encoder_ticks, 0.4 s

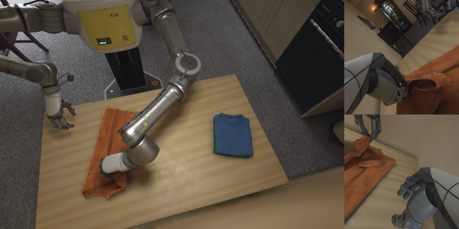R joints 109 80 -113 140 -130 63 -67, 475 -252 113, 7 12 -99, 96 -27 4, 43, tips 14 21 134, 25 81 135, 7 81 135, -11 82 131. L joints 81 26 -66 64 116 -52 -55, 745 -89 110, 12 -24 -96, 9 97 -23, 0, tips 18 -48 132, 24 -63 135, 6 -60 135, -11 -57 132. Torso joints 578. Base. Camera 926 111 871, -44 11 -89, 23 97 0
3284,2963,759,3641,569,2762,1286,43,14,21,134,25,81,135,7,81,135,-11,82,131,2973,2346,1301,2782,3362,1455,1419,0,18,-48,132,24,-63,135,6,-60,135,-11,-57,132,578,0,0,2048

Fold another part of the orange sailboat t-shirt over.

3287,2965,759,3641,573,2761,1283,43,14,22,134,25,80,135,7,80,135,-11,81,131,2954,2296,1333,2730,3393,1432,1311,0,19,-60,127,23,-51,131,6,-57,133,-11,-58,132,577,0,0,2048
